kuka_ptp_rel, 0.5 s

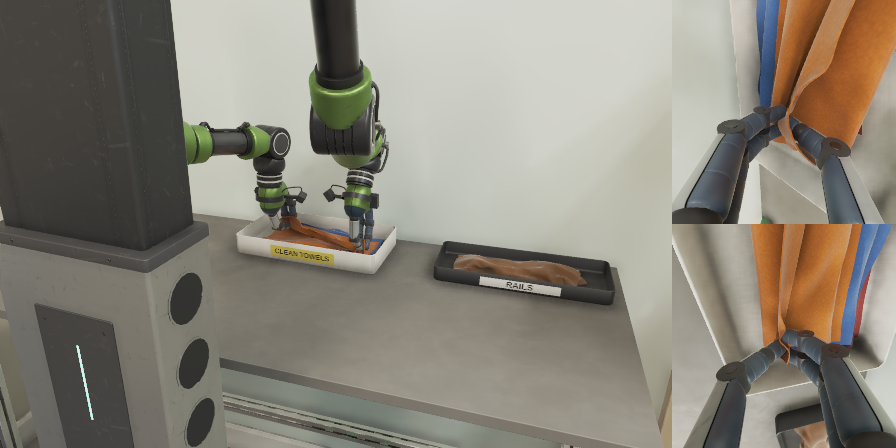R joints -12 19 60 7 -109 13, 521 -117 46, 15 0 -99, 99 0 15, 0, tips 0 -5 146, 12 6 148, -12 4 147. L joints -16 10 71 1 -86 16, 572 99 49, 57 0 -82, -82 0 -57, 0, tips 0 4 146, 12 -5 147, -12 -6 148. Torso joints 834. Base. Camera -596 -514 566, 86 35 -37, 38 -93 0

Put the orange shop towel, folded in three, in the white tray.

R: PTP_REL {A1 -0.13, A2 0.26, A3 -0.39, A4 -0.16, A5 -0.23, A6 0.23}
L: PTP_REL {A1 0.12, A2 0.17, A3 0.41, A4 0.36, A5 -1.26, A6 -0.14}
L: GRIP(18.4)
L: SET_thumb({thumb_x 0.0, thumb_y 32.5, thumb_z 7.8})
L: SET_index({index_x 0.0, index_y -25.0, index_z 5.7})
L: SET_middle({middle_x 0.0, middle_y -26.2, middle_z 5.6})
